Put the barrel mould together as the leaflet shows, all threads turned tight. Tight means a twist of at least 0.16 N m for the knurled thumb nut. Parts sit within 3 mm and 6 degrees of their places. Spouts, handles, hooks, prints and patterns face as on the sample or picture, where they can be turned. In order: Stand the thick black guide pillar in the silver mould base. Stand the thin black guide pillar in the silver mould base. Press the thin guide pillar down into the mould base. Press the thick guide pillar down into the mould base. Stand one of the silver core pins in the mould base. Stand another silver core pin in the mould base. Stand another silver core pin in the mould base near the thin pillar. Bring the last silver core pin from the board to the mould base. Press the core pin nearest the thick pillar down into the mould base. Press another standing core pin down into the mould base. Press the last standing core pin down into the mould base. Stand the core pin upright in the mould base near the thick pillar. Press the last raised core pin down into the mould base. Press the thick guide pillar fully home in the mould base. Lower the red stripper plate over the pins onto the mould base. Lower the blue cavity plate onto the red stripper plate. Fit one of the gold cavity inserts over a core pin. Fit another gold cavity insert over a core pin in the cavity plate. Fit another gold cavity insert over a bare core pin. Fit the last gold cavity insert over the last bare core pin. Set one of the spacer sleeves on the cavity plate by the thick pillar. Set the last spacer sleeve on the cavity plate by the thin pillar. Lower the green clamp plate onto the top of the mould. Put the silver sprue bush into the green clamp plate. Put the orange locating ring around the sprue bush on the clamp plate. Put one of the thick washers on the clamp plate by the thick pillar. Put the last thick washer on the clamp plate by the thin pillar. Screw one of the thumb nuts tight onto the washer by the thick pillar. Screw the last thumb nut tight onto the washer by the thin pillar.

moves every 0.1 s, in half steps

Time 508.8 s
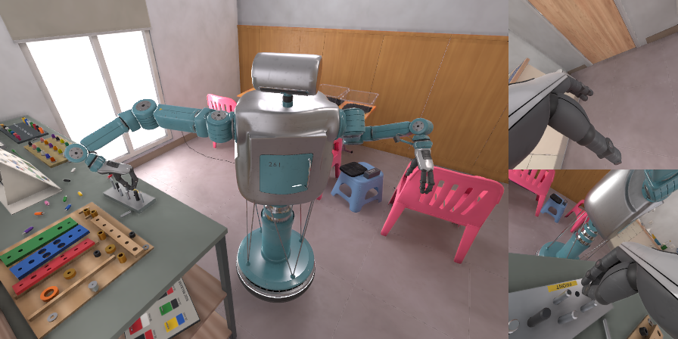C534 R374653451514599502598486517000t516540623i524550625m506550624e396589484 L664656457500600500497500600096t515512623i521394624m504394625e618635524

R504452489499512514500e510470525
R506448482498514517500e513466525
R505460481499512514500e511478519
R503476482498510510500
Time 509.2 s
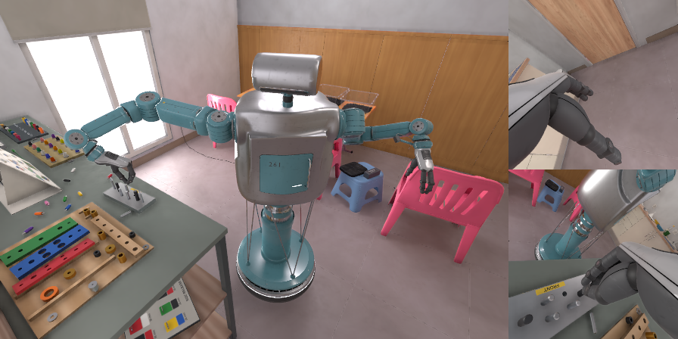C534 R375642448502600501600498507000t516540623i524550625m506550624e398584489 L664656457500600500497500600096t515512623i521394624m504394625e618635524

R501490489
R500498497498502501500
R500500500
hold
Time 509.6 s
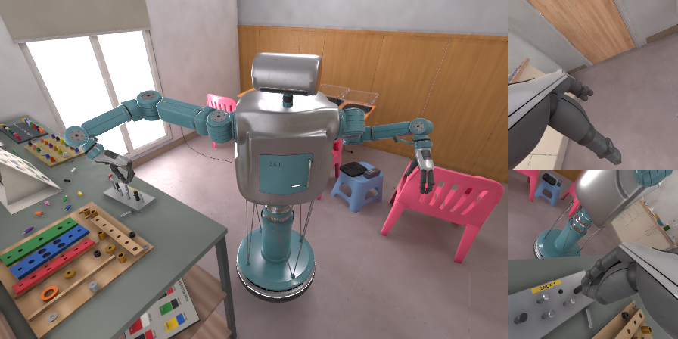C534 R375641446500600500600500505000t516540623i524550625m506550624e398583490 L664656457500600500497500600096t515512623i521394624m504394625e618635524

hold
Rt500496501i501508502m499497497
Rt499480504i500524504m498490485
Rt499470504i496542502m499488467
Rt500458500i494541499m500495459
